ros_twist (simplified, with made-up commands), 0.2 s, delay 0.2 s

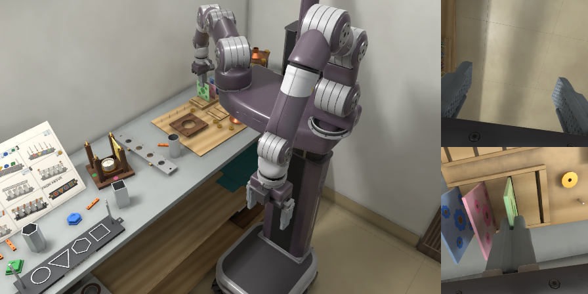R -219 -616 119, 0 0 -100, 100 -7 0, 3. L 387 207 333, 0 0 -100, 0 100 0, 94. Base. Camera 945 547 1108, -56 -51 -65, -66 75 -1

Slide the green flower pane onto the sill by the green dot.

right_twist: {linear: {x: 0.003, y: -0.004, z: 0.233}, angular: {x: 0.00, y: 0.00, z: 0.00}}
right_gripper: {position: 0.000}
left_twist: {linear: {x: 0.000, y: 0.000, z: 0.000}, angular: {x: 0.00, y: 0.00, z: 0.00}}
left_gripper: {position: 0.094}
cmd_vel: {linear: {x: 0.000, y: 0.000}, angular: {z: 0.00}}
